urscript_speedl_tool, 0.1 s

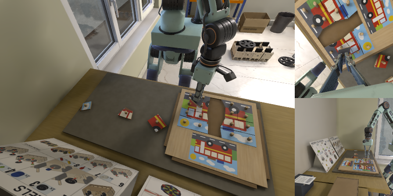R 187 484 379, 1 100 -1, -57 0 -82, 11. Base. Camera 576, -6 78 62, 100 7 0

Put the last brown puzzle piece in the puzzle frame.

speedl(in_tool([0.117, -0.081, 0.000, 0.00, -0.01, -0.73]), a=5)
rq_move(255)
set_base([0.000, 0.000, 0.00])
